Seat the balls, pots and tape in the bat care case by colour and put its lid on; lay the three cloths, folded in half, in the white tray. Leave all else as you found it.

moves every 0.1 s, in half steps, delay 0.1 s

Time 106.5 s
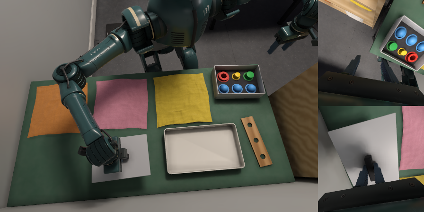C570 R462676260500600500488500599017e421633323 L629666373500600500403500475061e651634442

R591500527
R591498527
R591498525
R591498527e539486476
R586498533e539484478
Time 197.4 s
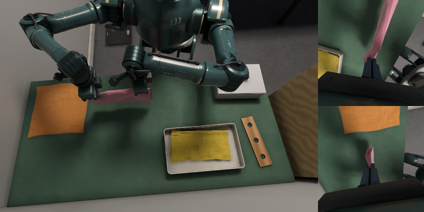C570 R438663317500600501482499598002e386626371 L482663324500600501483499599003e554622318

B500499572
B500499574
B500499572
B500500567
B500500559
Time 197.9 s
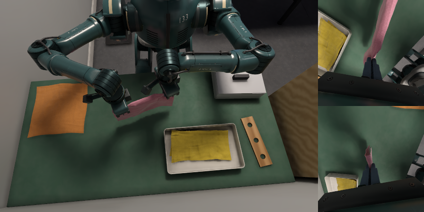C570 R466663303499600501458499591002e401626342 L506663321500600501458499591003e577622333

B500500547
B500499533
B500500517
hold
hold
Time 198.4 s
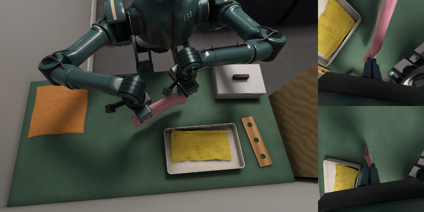C570 R480663299499600501446499584002e413626327 L518663322500600501447499585003e589622345

hold
hold
hold
hold
hold
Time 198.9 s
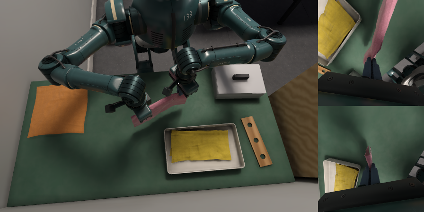C570 R480663299499600501446499584002e413626327 L518663322500600501447499585003e589622345

R512498501498504500500 L512498495498504500500
R526496501498510500500 L527496489498508500500
R542492500496514498500 L543494482496512500500
R552490501494518498500 L553492477496516498500
R556488501494520498500 L559490475494518498500
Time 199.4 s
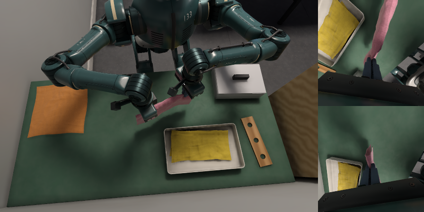C570 R485662299500600499452501587002e417625325 L523662320500600499452500588003e592622347

R558488501494522498500 L561490475494518498500e541488524
R558490499494522498500 L559490475494518498500e539478528
R556490501494520498500 L557490475494518498500e537486526
R556488501494520498500 L557490475494518498500e535498522
R558488501492520498500 L559490475494518498500
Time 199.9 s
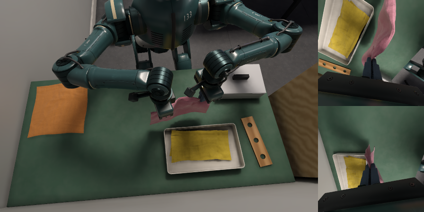C570 R501659299501600493471507595002e428621322 L539660313501600494468506595003e602620352

R558490499492522496500 L559490475494518498500
R554490499494522496500 L559492475496518498500
R549490491494520498500 L558492473496518498500
R541492482492516498500 L558490473494518498500
R532494470490510497500 L550492469492516498500
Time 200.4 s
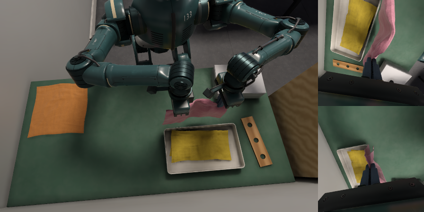C570 R514657298501599488488512598002e441617320 L553657306501599490483510598003e610622357

R520496459488504497500 L540494462492512498500
R513498449488500499500 L529496451490508497500
R507500442488500499500 L521498443488504497500
R505500438488500499500 L511500437486500499500e485496489
R503500438486500499500 L508500434486498499500
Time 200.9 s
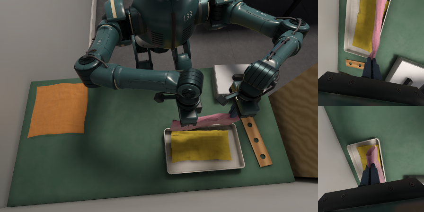C570 R520656287502598478493522597002e448616319 L563656295502598482493518598003e612623358

R503500438486500499500 L506498432484500497500
R503500440488500499500 L506500432486500497500
R503500438488500497500 L506500432486500499500
R503500438486500499500 L508502432486500499500
R503502438488500499500 L506502432486500497500
